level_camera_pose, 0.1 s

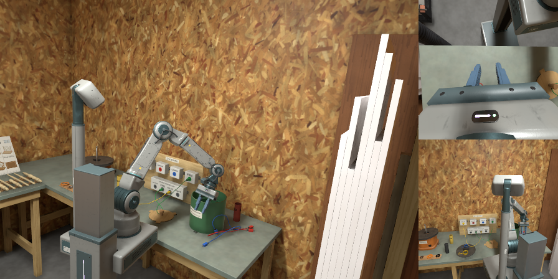R 9 696 1437, -33 88 -34, -86 -13 49, 34. Base. Camera 892, 2 22 98, 100 -8 0
R502674609467588466414487549034 B500500500

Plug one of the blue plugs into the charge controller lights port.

R512684609460589478431486571034
